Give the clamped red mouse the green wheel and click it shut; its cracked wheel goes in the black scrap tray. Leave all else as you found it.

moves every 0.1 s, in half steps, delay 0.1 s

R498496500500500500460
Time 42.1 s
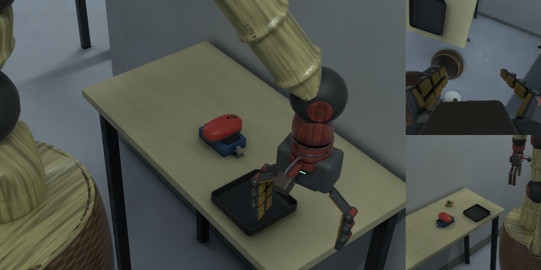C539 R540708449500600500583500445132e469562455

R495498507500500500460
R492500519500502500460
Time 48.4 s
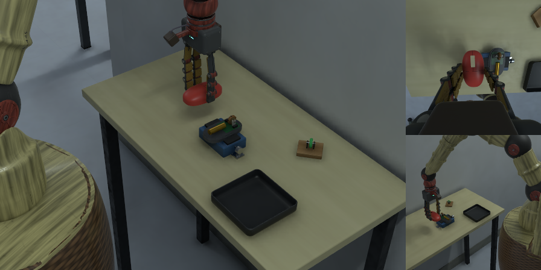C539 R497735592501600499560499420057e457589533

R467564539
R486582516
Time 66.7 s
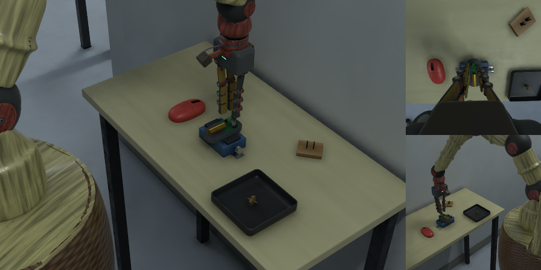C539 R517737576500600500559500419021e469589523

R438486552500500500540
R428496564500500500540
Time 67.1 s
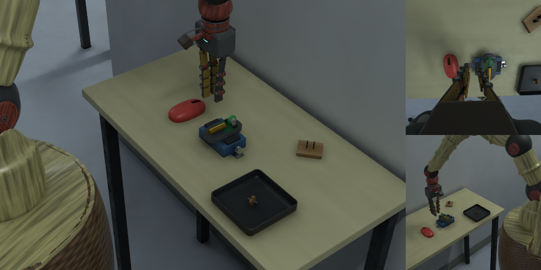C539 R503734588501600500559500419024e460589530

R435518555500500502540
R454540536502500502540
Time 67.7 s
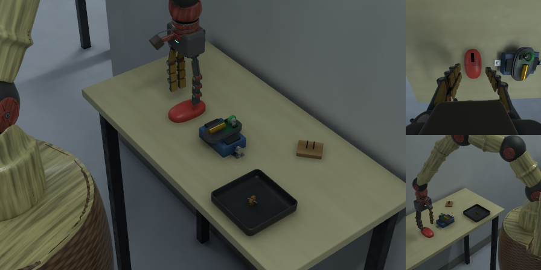C539 R491747600500600499559499419075e457598539

hold
R499496496
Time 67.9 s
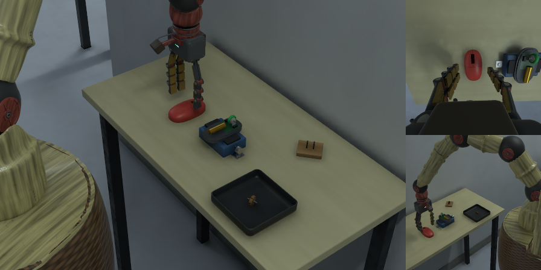C539 R490748600500600500559500419076e457599539

hold
hold
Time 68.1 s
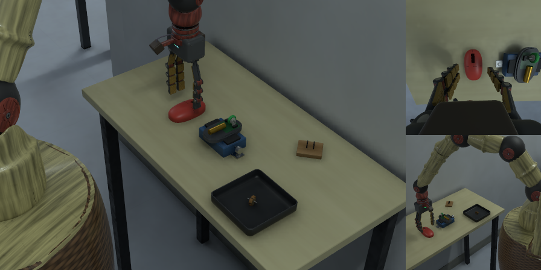C539 R490748600500600500559500419076e457599539

hold
hold
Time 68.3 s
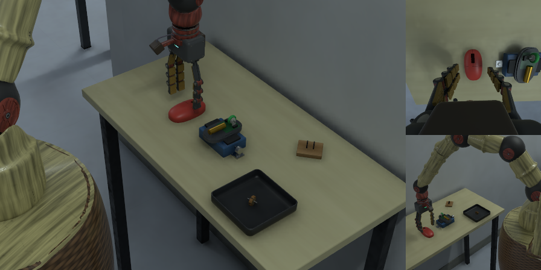C539 R490748600500600500559500419076e457599539

R501496496
hold
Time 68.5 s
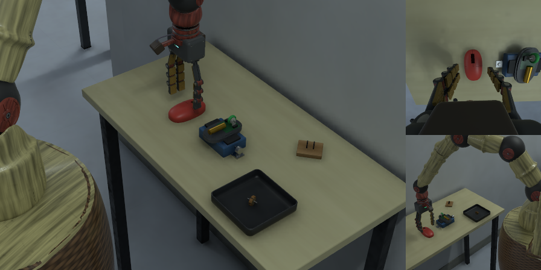C539 R491748600500600500559500419076e457599539

hold
hold
R500506498
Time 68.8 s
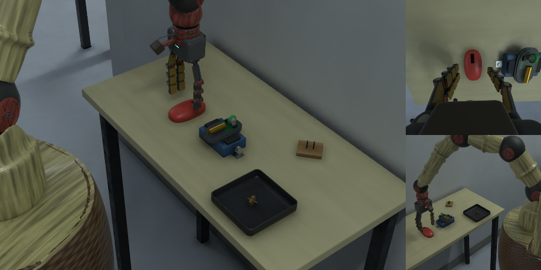C539 R491748600500600500559500419076e457599539

R500518498
R500532498
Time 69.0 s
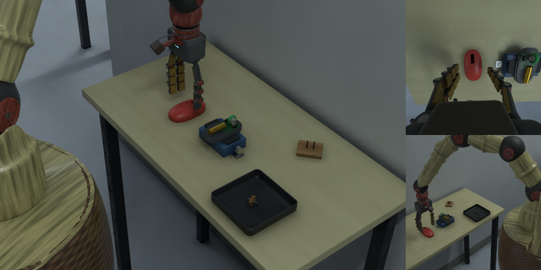C539 R491750600500600500559500419076e457600540

R500536500500500498476
R500530498
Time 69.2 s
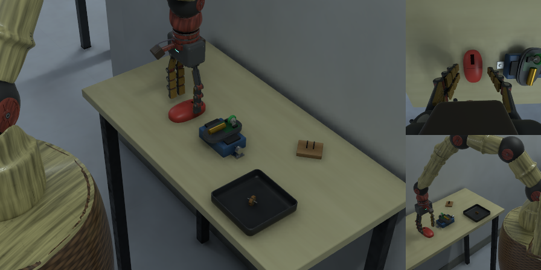C539 R491753600500600500559500419076e458604542

R499516496
R501504496
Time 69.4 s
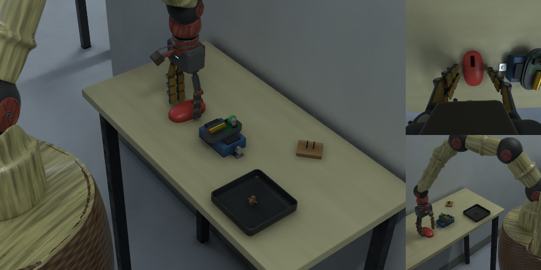C539 R491757600501600499559499419076e458605542

hold
R500496498
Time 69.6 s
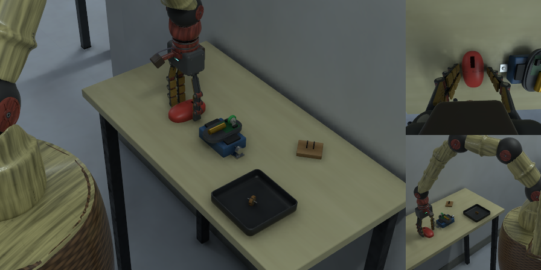C539 R491757600501600500559499419062e458605542

hold
hold
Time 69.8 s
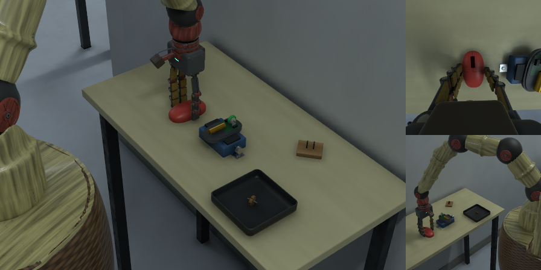C539 R491757600501600500559499419057e458605542

hold
R500486498
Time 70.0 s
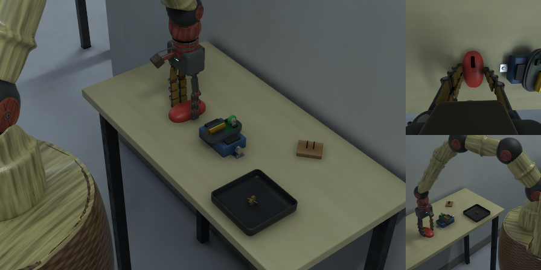C539 R491757600501600500559499419056e458605542

R500470498
R502442498
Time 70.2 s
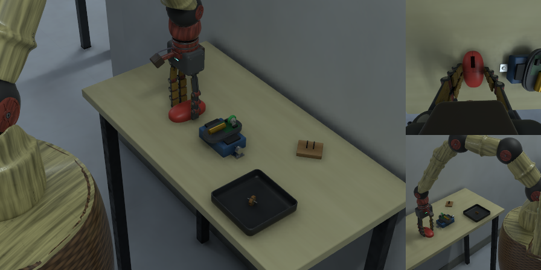C539 R491756600501600500559499419056e458603542

R503422494
R512416482
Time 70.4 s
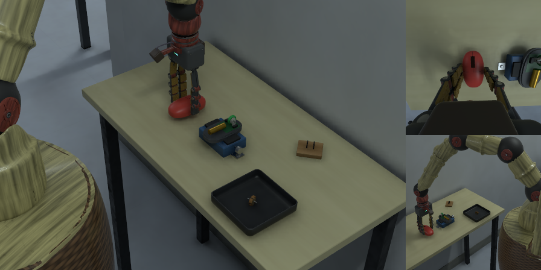C539 R491749600501600500559499419056e457598539

R522426467
R541452444500500502500
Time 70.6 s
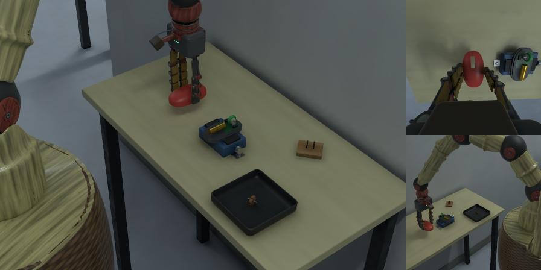C539 R492740598501600500559500420056e456592535

R555478424
R562494415
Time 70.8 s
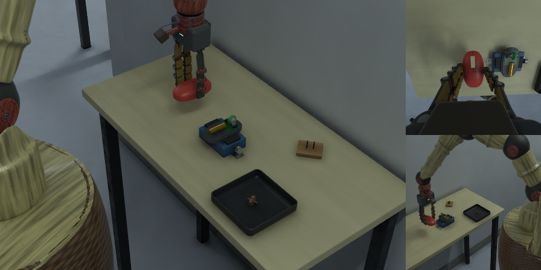C539 R497736591500600501559500420056e460589530

R562494419
R555496424
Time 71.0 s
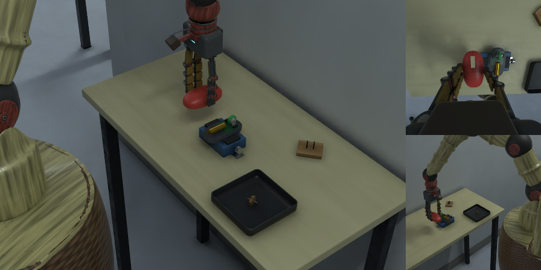C539 R504736582500600501559501419056e463587525

R544498436
R527508458
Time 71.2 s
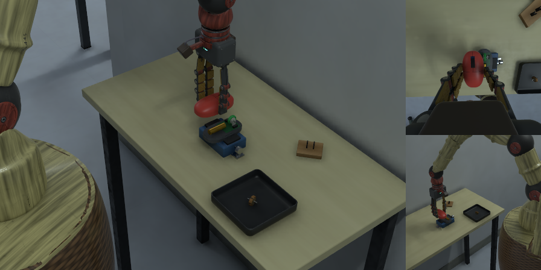C539 R510736574500600501559501419056e466586521

R514512482
R503510496
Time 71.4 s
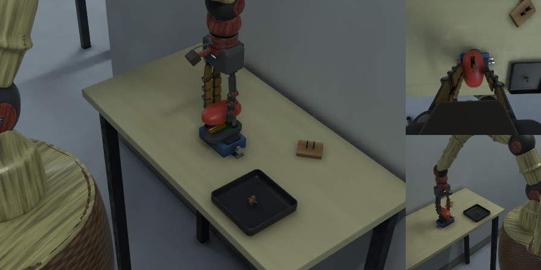C539 R512737570500600500559501419056e468587521

R500502498
hold
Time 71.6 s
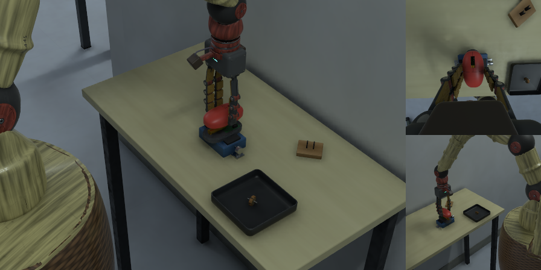C539 R512739570500600500559500420056e468588521

hold
hold
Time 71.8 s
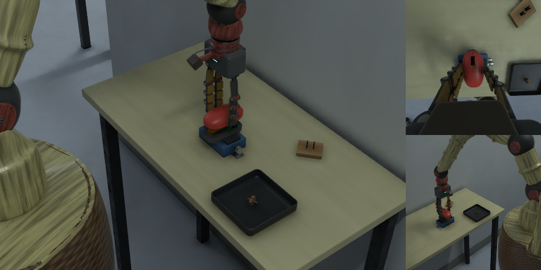C539 R512738570500600500559500420056e468587521

hold
R498496500
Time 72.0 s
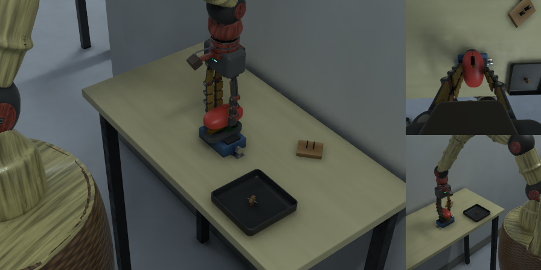C539 R512738570500600500559500419056e468587521

hold
R498496498
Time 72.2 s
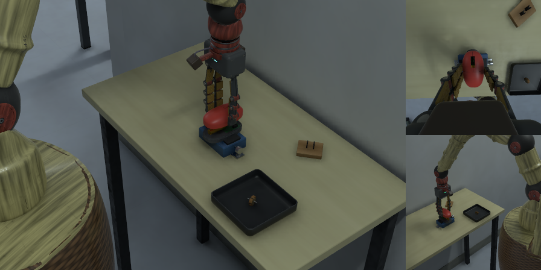C539 R512738570500600500559500419056e468587521

hold
hold
R500506498500500500490
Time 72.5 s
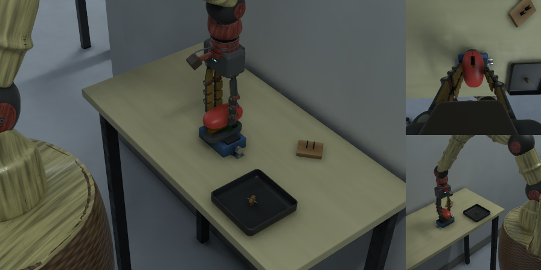C539 R512738570500600500559500419056e468587521

R500518498
R498528498
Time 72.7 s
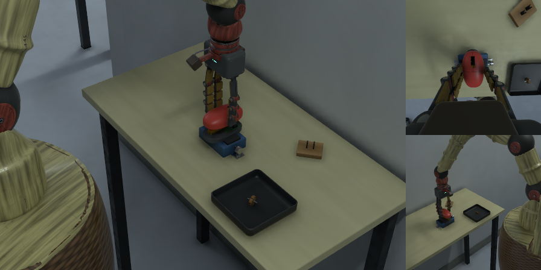C539 R512742570500600500559500419056e469589522

R498530498
R500524498
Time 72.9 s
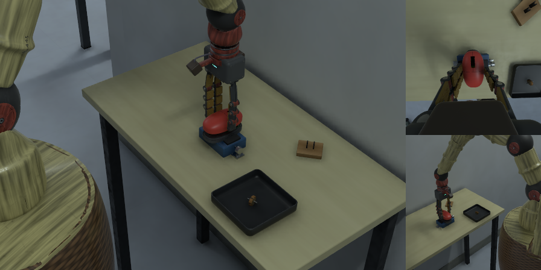C539 R512745570500600500559500420056e469591523

R499516496
R500510498
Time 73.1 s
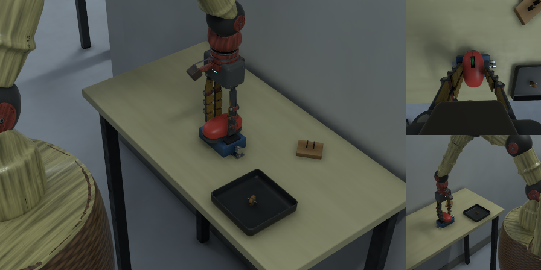C539 R512747570500600500559500420057e470593524

R498512498
R498514498500498500500
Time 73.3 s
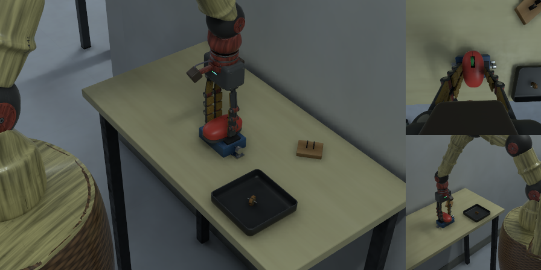C539 R512747570500600500559500419057e470593524

R497520496
hold
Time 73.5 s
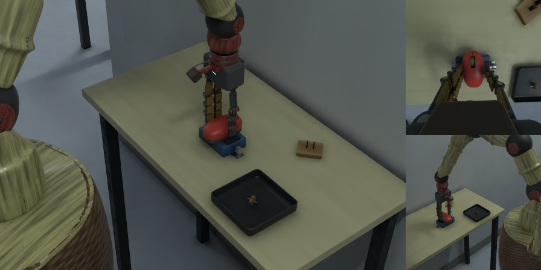C539 R512747571500600500560500420057e471594524

R499518496500500500500
hold
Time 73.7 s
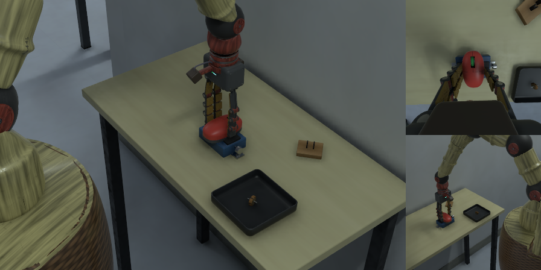C539 R512748571500600500560500420057e471594524

hold
R497508496
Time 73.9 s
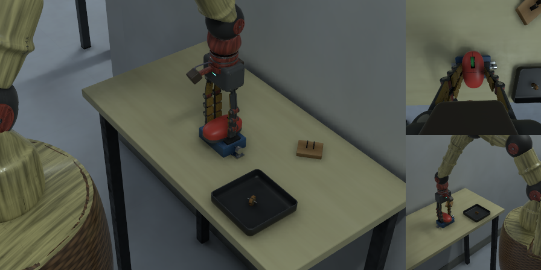C539 R512748571500600500560500420057e471594524

R497504496500500500513
R497502496
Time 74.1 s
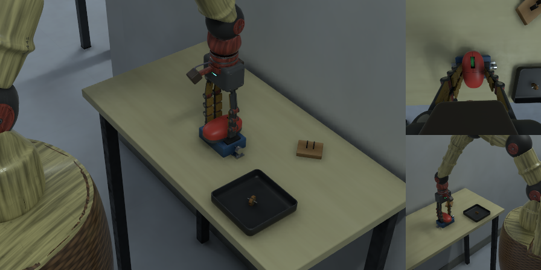C539 R512748571500600500560500420057e471594524

hold
hold
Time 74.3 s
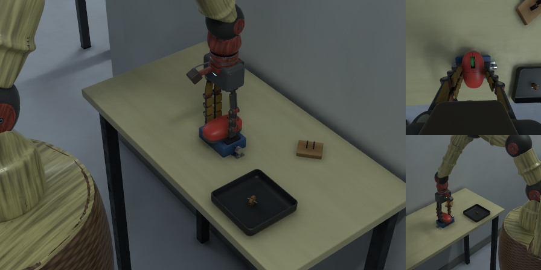C539 R512748571500600500560500420061e471594524

hold
hold
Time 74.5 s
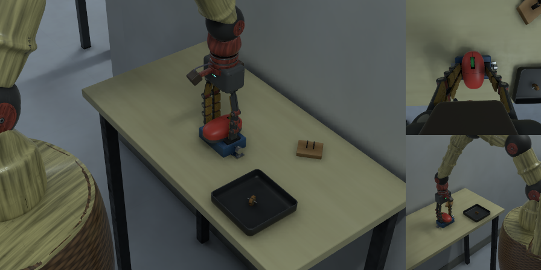C539 R512749571500600500560500420070e471594524

R497492496500500500540
R500484498500500500540
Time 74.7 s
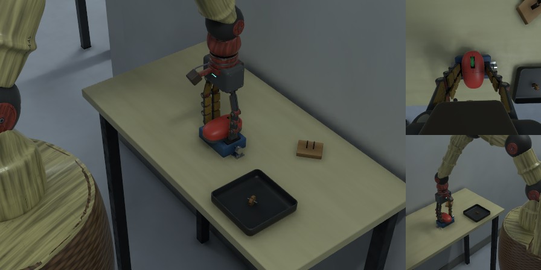C539 R512748570500600500560500420074e470594524

R500468500500500500540
R500442498500500500540
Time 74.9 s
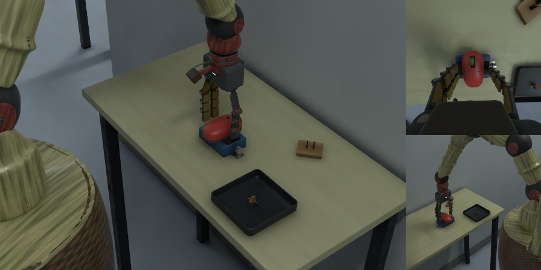C539 R512746570500600500560500420089e470592523

R500418498
R500408498
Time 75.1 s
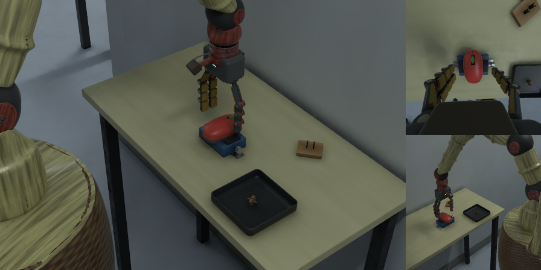C539 R512737570501600500560500420106e467586520

R500410498
R498434498
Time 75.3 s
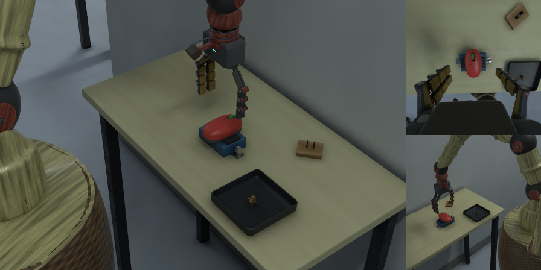C539 R512727570501600500560500420121e464580517

R500460500
R500482500
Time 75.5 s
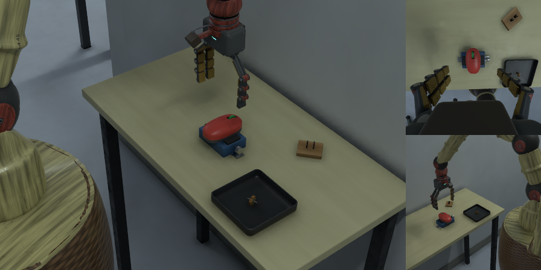C539 R512723570501600500560500420120e463578516

hold
hold
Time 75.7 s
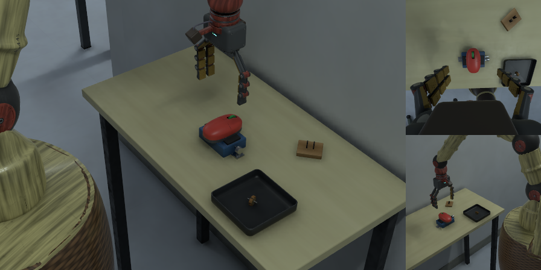C539 R512722570500600500560500420120e463578516

hold
hold
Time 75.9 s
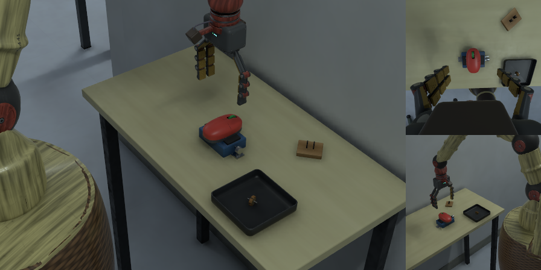C539 R512722570500600500560500420120e463578516

hold
R500496498
